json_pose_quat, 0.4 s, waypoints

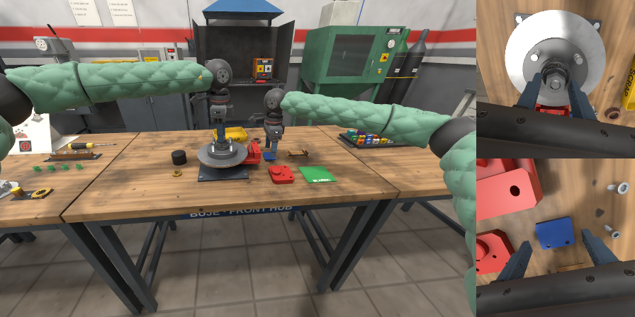R 798 -217 43, 0 0 -100, 100 0 0, 78. L 754 -9 138, 0 0 -100, 99 -16 0, 42. Base. Head -6 31. Camera 153 -11 409, 85 -9 -53, -10 -99 0
{"right": {"position": [0.798, -0.217, 0.043], "rotation": [0.001, -0.709, -0.706, 0.000], "gripper": 0.078}, "left": {"position": [0.754, -0.009, 0.138], "rotation": [0.002, -0.763, -0.647, -0.001], "gripper": 0.042}, "base": [0.000, 0.000, 0.000], "head": [-0.101, 0.545]}

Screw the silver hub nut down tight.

{"left": {"position": [0.754, -0.009, 0.139], "rotation": [0.003, -0.412, -0.911, 0.001]}}
